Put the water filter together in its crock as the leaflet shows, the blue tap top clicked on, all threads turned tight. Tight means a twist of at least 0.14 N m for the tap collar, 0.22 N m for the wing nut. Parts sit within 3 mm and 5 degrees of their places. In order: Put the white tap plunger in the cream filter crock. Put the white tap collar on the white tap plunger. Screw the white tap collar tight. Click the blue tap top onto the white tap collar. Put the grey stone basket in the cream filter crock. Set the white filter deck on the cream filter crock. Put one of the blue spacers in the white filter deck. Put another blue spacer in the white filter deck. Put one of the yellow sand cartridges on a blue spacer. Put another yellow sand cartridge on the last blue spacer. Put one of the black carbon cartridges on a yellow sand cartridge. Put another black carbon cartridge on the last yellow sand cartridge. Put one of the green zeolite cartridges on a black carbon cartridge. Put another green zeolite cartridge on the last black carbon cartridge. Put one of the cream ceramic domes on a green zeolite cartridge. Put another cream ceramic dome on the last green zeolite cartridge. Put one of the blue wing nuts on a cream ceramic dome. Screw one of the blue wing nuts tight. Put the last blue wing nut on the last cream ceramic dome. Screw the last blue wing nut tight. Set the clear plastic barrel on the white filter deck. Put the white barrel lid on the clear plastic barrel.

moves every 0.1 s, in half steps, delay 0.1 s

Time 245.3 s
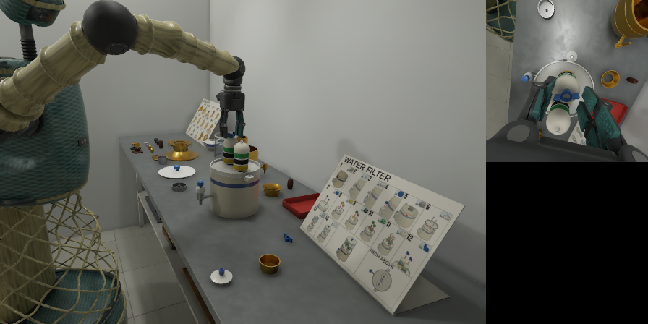C517 R494563542500600500580500560050e427485445

R500500500500392500500e516540484
R499500502500394500500
R500500500500404500500e512534489
R500500500500414500500
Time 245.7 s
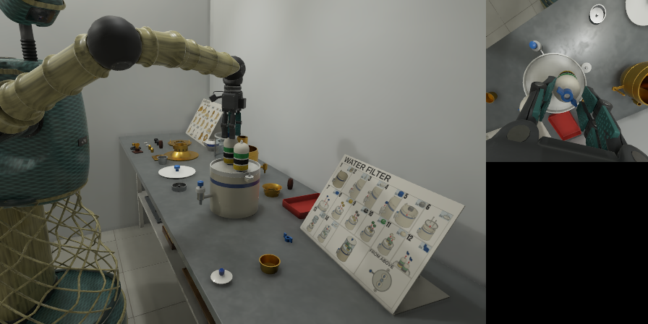C517 R494563542500600500514500599050e430492442

R499500502500444500500
R499498502500476500500
hold
R500500500500500500460
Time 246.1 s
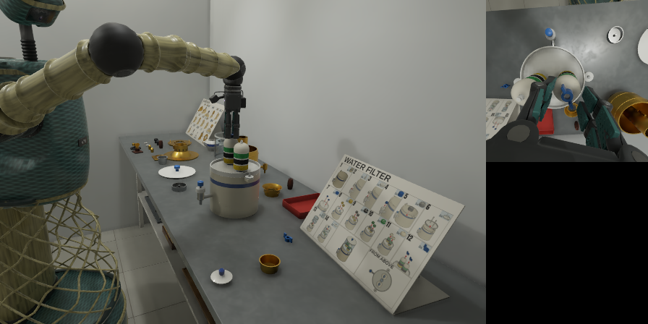C517 R494563543500600500489500599050e430494441

R500500500500502500460
R500500500500502500460
R500500500498500499471
Re503506500
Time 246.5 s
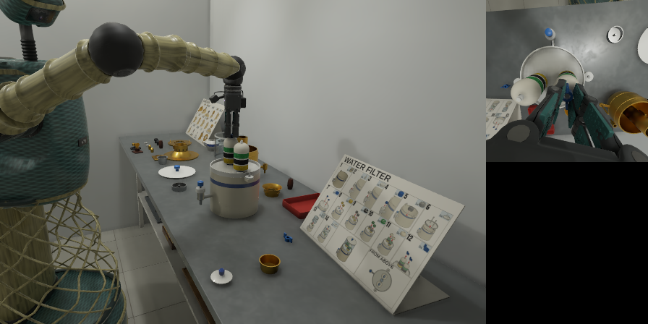C517 R494563542500600500489500599016e430494442

R500500500500500500500
hold
R500502500500512500500
R500504500500528500500
